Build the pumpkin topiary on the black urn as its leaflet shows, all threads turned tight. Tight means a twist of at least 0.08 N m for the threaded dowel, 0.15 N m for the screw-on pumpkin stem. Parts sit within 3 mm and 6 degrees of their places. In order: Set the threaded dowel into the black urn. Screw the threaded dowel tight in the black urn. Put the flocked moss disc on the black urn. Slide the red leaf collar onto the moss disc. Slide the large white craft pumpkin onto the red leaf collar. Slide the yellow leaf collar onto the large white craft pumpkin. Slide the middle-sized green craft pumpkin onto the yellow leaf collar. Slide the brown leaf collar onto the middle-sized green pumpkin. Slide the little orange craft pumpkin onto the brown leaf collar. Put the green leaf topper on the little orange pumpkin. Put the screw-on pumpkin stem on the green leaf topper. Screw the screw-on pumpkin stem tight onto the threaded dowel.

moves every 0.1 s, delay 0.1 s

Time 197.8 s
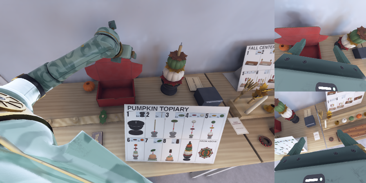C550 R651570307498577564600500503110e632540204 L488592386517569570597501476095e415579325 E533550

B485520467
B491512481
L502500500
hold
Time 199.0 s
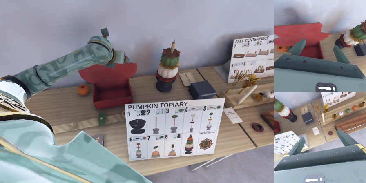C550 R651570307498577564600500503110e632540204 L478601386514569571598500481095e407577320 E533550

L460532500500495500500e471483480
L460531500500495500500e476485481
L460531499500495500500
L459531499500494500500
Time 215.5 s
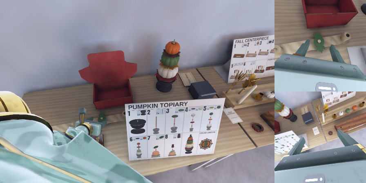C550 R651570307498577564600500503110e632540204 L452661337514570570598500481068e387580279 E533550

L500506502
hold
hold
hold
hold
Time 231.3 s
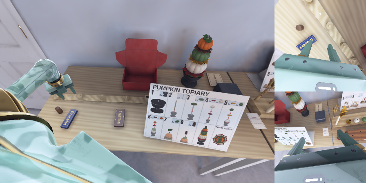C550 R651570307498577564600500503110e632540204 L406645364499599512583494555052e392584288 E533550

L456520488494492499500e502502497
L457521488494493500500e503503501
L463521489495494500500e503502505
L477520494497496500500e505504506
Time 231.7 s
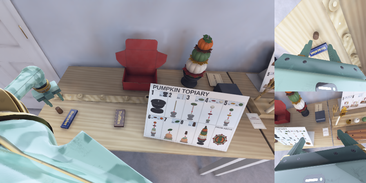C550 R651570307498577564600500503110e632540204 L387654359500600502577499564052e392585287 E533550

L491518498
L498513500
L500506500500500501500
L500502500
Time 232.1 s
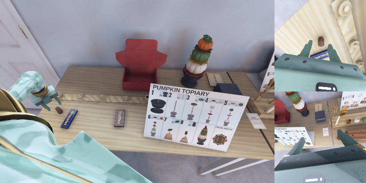C550 R651570307498577564600500503110e632540204 L383661358500600500575500566052e394587290 E533550

hold
hold
hold
hold
L503506499
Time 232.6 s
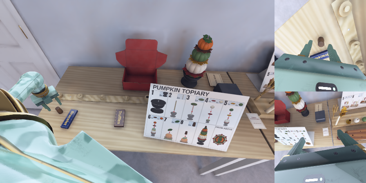C550 R651570307498577564600500503110e632540204 L383662358500600500575500566052e394587290 E533550

L506512499
L504517500
L501520500
L500520500
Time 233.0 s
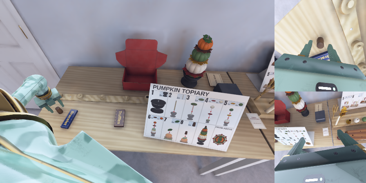C550 R651570307498577564600500503110e632540204 L384668358500600500575500566052e396589291 E533550

L500516500
L500509500
L500503500
L500500499500499500500
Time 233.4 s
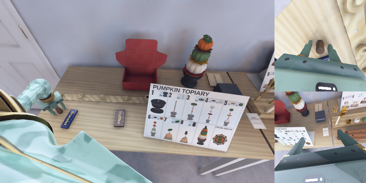C550 R651570307498577564600500503110e632540204 L385673358500600500575500566052e399591293 E533550

hold
hold
L500500500500500500466
hold
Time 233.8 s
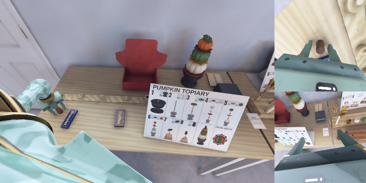C550 R651570307498577564600500503110e632540204 L385673358500600500574500567052e399591293 E533550

hold
hold
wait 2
L500490500
L500480500
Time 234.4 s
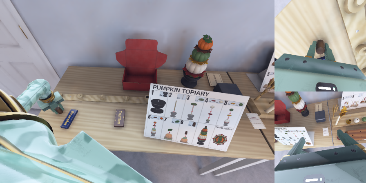C550 R651570307498577564600500503110e632540204 L385674358500600500574500567028e399591293 E533550

L500473499
L503468501500501500500
L514466505500504500500
L527468509500507499500
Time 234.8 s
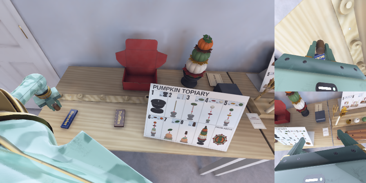C550 R651570307498577564600500503110e632540204 L385662358499600500575500567028e395587289 E533550

L535468513499509499500e497493508
L539469514499510500500
L540469515500511500500
L540470515500511499500
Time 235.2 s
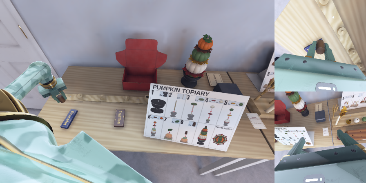C550 R651570307498577564600500503110e632540204 L399648363499600500582500557028e392583292 E533550

L541469515499510499500
L541468515499510499500
L540469515500511499500e505485526
L540469514500511499500e508485527
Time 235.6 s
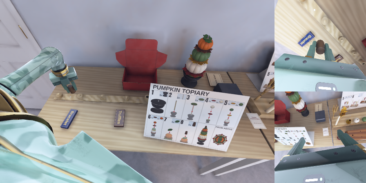C550 R651570307498577564600500503110e632540204 L416635370499600500590501543028e392576302 E533550

L540468514500510499500e510484529
L539469515500510500500e513486529
L539469515500510500500e518490529
L539469515500510499500e522494527
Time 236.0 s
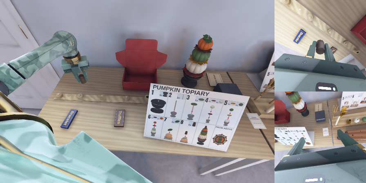C550 R651570307498577564600500503110e632540204 L434622376499600500596501528028e397570314 E533550

L539469514500510499500e526497527
L539469514500510499500e529498527
L540469515500510499500
L540469515501510500500
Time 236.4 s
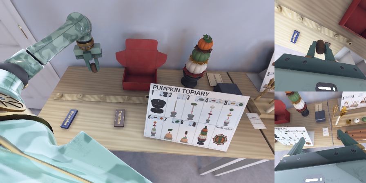C550 R651570307498577564600500503110e632540204 L451609382500600500599500513028e408568326 E533550

L540469515501510500500
L540469514500510499500e534482524
L539470514500510499500e532475522
L539469515501511499500e533473520
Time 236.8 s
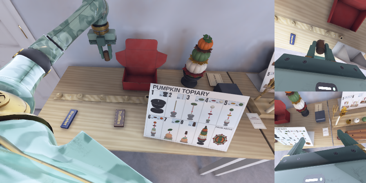C550 R651570307498577564600500503110e632540204 L469596389500600499600500497028e423563337 E533550

L540469515501511499500e537473518
L540469514501510500500e539472514
L539469514501510500500e541471511
L538471513501510499500e543472508
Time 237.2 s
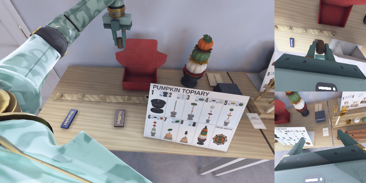C550 R651570307498577564600500503110e632540204 L486583396500600499598500481028e439551345 E533550

L531476511501508499500
L523482508501506499500
L512491504
hold
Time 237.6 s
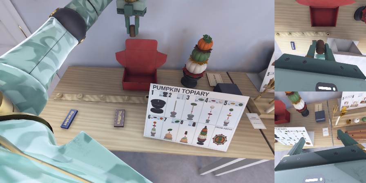C550 R651570307498577564600500503110e632540204 L499572401500600500595500469028e456541347 E533550

L500501500500500500500
hold
hold
hold
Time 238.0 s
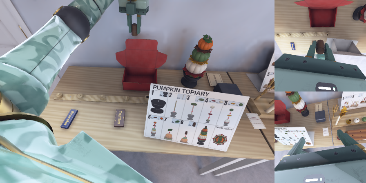C550 R651570307498577564600500503110e632540204 L501572401500600500595500469028e458540347 E533550

B501500498
B504499494
L500499500 B507499490
B509499486
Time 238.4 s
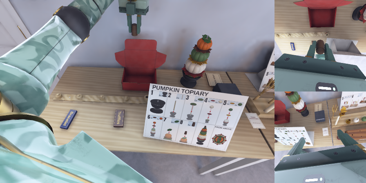C550 R651570307498577564600500503110e633540204 L501572401501600500595500469028e458540347 E533550

B512498482
B515497479
B517497475
B519497471
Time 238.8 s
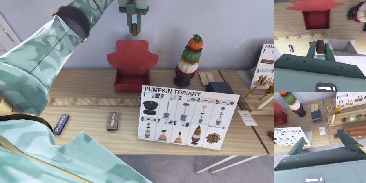C550 R651570307498577564600500503110e633540203 L501572401500600500595500469028e460540348 E533550

B521496469
B522496467
B523496465
B525495463
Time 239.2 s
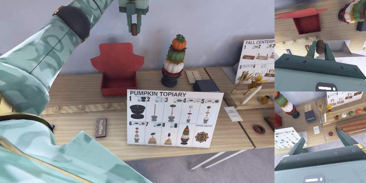C550 R651570307498577564600500503110e633540203 L501572401500600500595500469028e461540349 E533550

B526495462
B526495461
B526495461
B525495462
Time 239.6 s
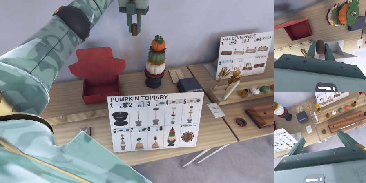C550 R651570307498577564600500503110e632540203 L501572401500600500595500469028e458540347 E533550

B525495463
B524496464
B523496465
B521496468
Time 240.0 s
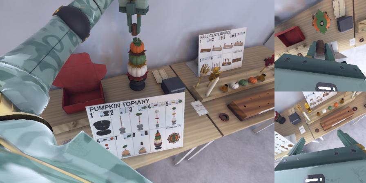C550 R651570307498577564600500503110e632540204 L501572401500600500595500469028e458540347 E533550

B520496470
B518497473
B516498477
B514498480
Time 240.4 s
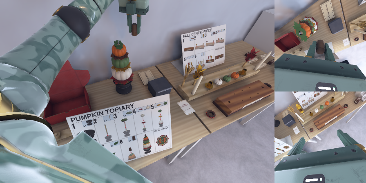C550 R651570307498577564600500503110e632540204 L500572401500600500595500469028e458540347 E533550

B511498484
B508498488
B505499492
B503500496
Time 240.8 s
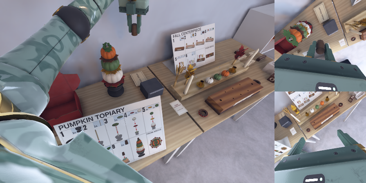C550 R651570307498577564600500503110e632540203 L501572401500600500595500469028e458540347 E533550

hold
hold
hold
hold
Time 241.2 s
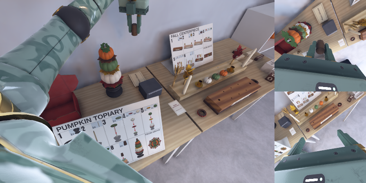C550 R651570307498577564600500503110e632540204 L501572401500600500595500469028e458540347 E533550

L490500496500499500500
L478501493500497500500
L466502489500495500500e457501499
L460503486499495500500e451501495
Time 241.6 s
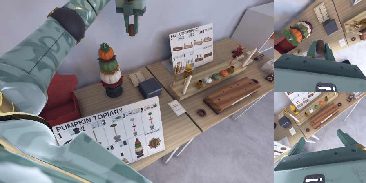C550 R651570307498577564600500503110e632540204 L496572400500600501596500471028e452541347 E533550

L457503484499495500500e451502492
L456504485499494500500
L456504485499494500500
L458504485499494500500
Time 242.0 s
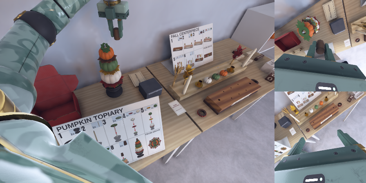C550 R651570307498577564600500503110e632540204 L479574394500600501598500479028e431542344 E533550

L465505488499495500500
L474508491499497501500
L486512495500498501500
L495514498
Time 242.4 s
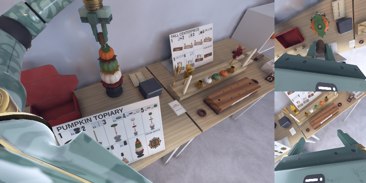C550 R651570307498577564600500503110e632540204 L464576389500600500599500486028e416543338 E533550

L499510500
L500505500
hold
hold
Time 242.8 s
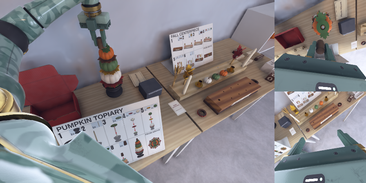C550 R651570307498577564600500503110e632540204 L462581389500600500599500487028e415545337 E533550

hold
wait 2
L500500507
L501500516
L502500520
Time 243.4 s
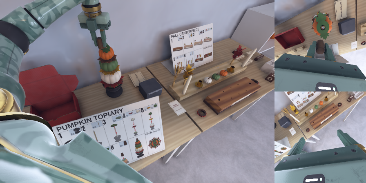C550 R651570307498577564600500503110e632540204 L462581390500600500599500486028e416545338 E533550

L502500520500500500500
L501500518
L501501516
L501502510
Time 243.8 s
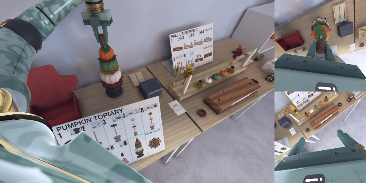C550 R651570307498577564600500503110e632540204 L463581398500600499599500486028e423546341 E533550

L500503504
hold
L500501500
L500500500500500499500
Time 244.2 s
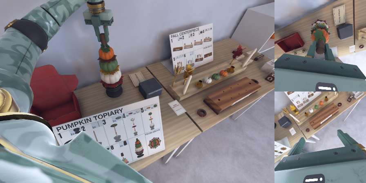C550 R651570307498577564600500503110e632540204 L463583401500600500599500486028e426546342 E533550

hold
hold
hold
L499501499
L500503499
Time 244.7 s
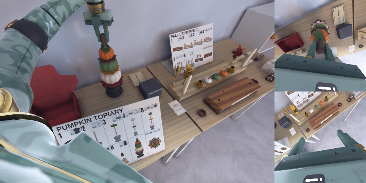C550 R651570307498577564600500503110e632540204 L463583401501600500599499486028e426546342 E533550

L500504500
L500504500
L500505499
L500505499
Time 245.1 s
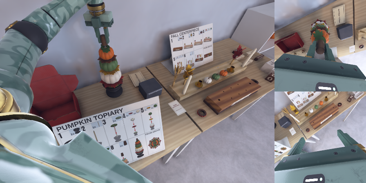C550 R651570307498577564600500503110e632540204 L463584401501600500599499486028e426547342 E533550

L499504500
L499504500
L500505499
L500505499
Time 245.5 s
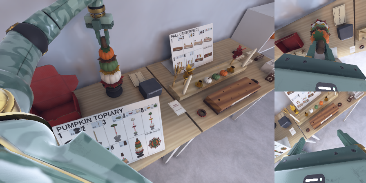C550 R651570307498577564600500503110e632540204 L463587401501600500599499486028e425548342 E533550

L499500500
hold
hold
hold
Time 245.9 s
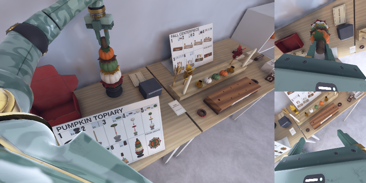C550 R651570307498577564600500503110e632540204 L463587401501600500599499486028e425548342 E533550

hold
hold
L500500500500521501500
L500500500500541501500
L500500500501549501500
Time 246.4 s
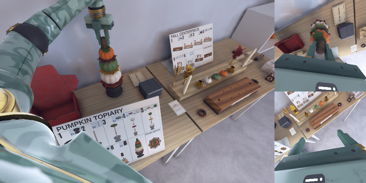C550 R651570307498577564600500503110e632540204 L463587401500600500597499474028e426549342 E533550

L499500499501549501500
L499500499501549501500
L499500500500545501500
L499500500500528500500
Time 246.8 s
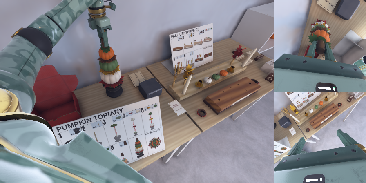C550 R651570307498577564600500503110e632540204 L463587401500600500554500416028e427552342 E533550

L499500500501510500500
hold
hold
L500500500500475500510
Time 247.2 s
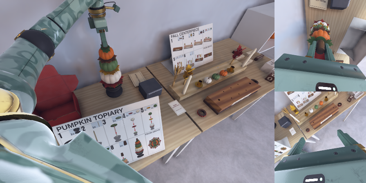C550 R651570307498577564600500503110e632540204 L463587401500600500531500405028e428553342 E533550

L500500500500451500500
L500500500500443500500
L500499500500442500500
L500499499500442500500
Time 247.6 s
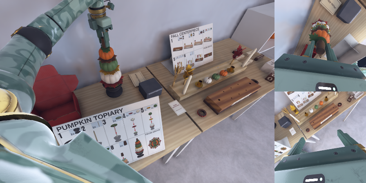C550 R651570307498577564600500503110e632540204 L463587401500600499578500437038e427550342 E533550

L500499499500443499500
L500499500500442499500
L500500500500442499500
L500500499500442500500
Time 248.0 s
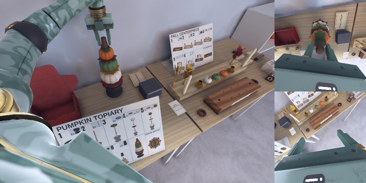C550 R651570307498577564600500503110e632540204 L464587401500600500598500520038e425547342 E533550

L500499499499442500500
L500499499499443499500
L499500500500442499500
L499500500500442500500
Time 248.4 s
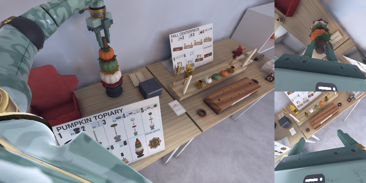C550 R651570307498577564600500503110e632540204 L464587401500600499547501588038e424544342 E533550

L500499499499443499500
L501499499499442499500
L500500499499442500500
L500500500500443500500
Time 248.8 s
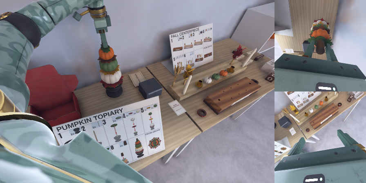C550 R651570307498577564600500503110e632540204 L464587401500600500462501592038e423542341 E533550

L499499500500442499500
L499499500500442499500
L500499499499442499500
L500500499499442499500
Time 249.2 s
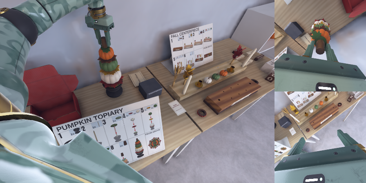C550 R651570307498577564600500503110e632540204 L463587401500600500405500530038e423539341 E533550

L500500500500442499500
L500500500500443500500
L500499499499446500479
L500499499499466499500
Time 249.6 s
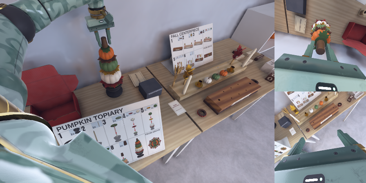C550 R651570307498577564600500503110e632540204 L463587401500600501416500446038e422537341 E533550

L500499500500488499500
hold
hold
hold
L501499500501524500500
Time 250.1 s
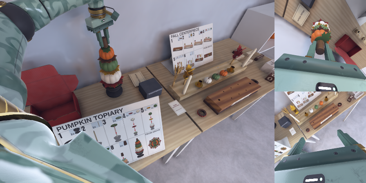C550 R651570307498577564600500503110e632540204 L463587401500600500436500423028e422536341 E533550

L501499500501548500500
L501499500501555500500e499502499
L501499500501556500500
L501499500501557500500
